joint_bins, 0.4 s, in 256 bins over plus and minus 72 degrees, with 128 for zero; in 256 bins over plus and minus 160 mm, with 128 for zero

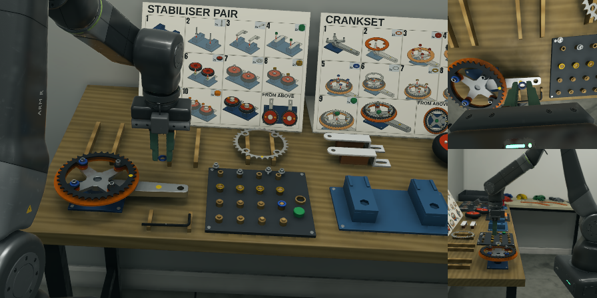R joints 22 34 95 0 52 -16, 449 -232 98, 0 0 -100, -11 -99 0, 17. Torso joints 478. Base. Camera -441 -231 737, 81 -11 -57, -10 -99 5

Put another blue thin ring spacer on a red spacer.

110 126 133 128 125 146 28 128 128 128 128
